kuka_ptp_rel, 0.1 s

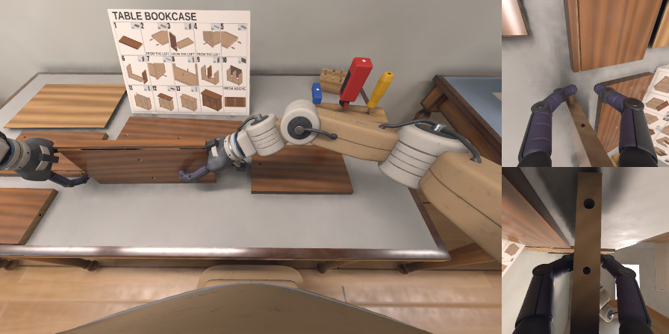R joints 70 4 -81 81 -37 -1 -28, 385 174 65, 1 85 -52, -100 1 0, 10, tips 0 -12 145, 0 15 145. L joints 84 84 -85 115 -62 -11 -62, 399 451 38, 42 -9 -90, 91 2 42, 26, tips 0 22 146, 0 -21 147. Torso joints 404. Base. Head 1 55. Camera 103 4 481, 57 0 -82, 1 -100 0

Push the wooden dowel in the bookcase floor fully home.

R: PTP_REL {A1 0.01, A2 -0.12, A3 -0.02, A4 -0.17, A5 0.02, A6 0.03, A7 -0.03}
R: GRIP(0.0)
L: PTP_REL {A1 0.00, A2 -0.22, A3 0.06, A4 0.27, A5 -0.15, A6 -0.22, A7 0.44}
L: GRIP(25.5)
